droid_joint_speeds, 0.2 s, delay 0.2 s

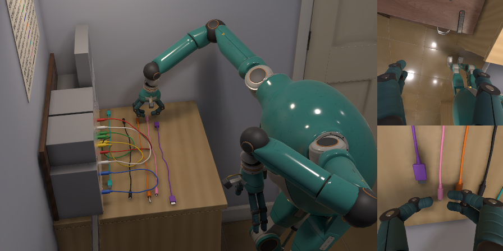R joints 83 107 -81 101 91 -63 25, 439 -556 29, 9 -17 -98, 99 -12 11, 24, tips 0 -21 130, 12 20 130, -12 20 130. L joints 110 101 -54 123 -61 105 -35, 366 311 261, 0 0 -100, 0 -100 0, 126, tips 0 75 145, 12 -74 147, -12 -74 147. Torso joints 403. Base. Camera 847 1272 1305, -25 -77 -58, -95 31 -1

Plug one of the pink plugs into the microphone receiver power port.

[-0.07, -0.07, -0.04, -0.04, -0.04, 0.11, 0.02, 0.91, 0.000, 0.006, 0.004, 0.000, -0.009, 0.000, 0.000, -0.009, 0.000, 0.00, -0.01, 0.00, 0.00, 0.00, 0.00, 0.01, 0.00, 0.000, 0.000, 0.000, 0.000, 0.000, 0.000, 0.000, 0.000, 0.000, 0.000, 0.000, 0.000, 0.00]
